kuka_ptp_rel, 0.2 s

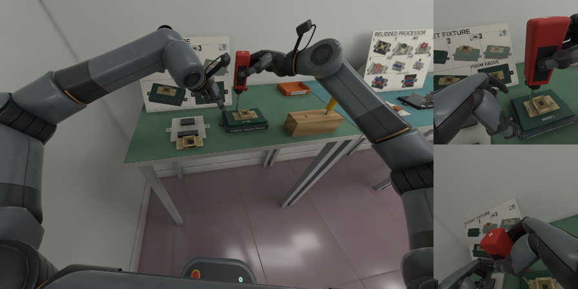R joints 55 55 -30 86 -77 46 -136, 642 -42 224, -5 91 -42, 100 7 3, 36, tips 18 19 124, 26 71 125, 6 71 124, -15 71 121. L joints 79 61 -55 101 -114 69 -92, 607 27 125, 14 -47 -87, -95 -30 1, 47, tips 17 -3 124, 27 -89 125, 6 -44 75, -13 -40 67. Torso joints 527. Base. Camera 131 6 402, 69 5 -73, 7 -100 0

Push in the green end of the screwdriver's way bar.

R: PTP_REL {A1 -0.07, A2 -0.36, A3 0.14, A4 -0.35, A5 0.48, A6 0.08, A7 -0.44}
R: GRIP(21.0)
L: PTP_REL {A1 -0.03, A2 0.01, A3 0.00, A4 -0.06, A5 0.02, A6 -0.05, A7 -0.06}
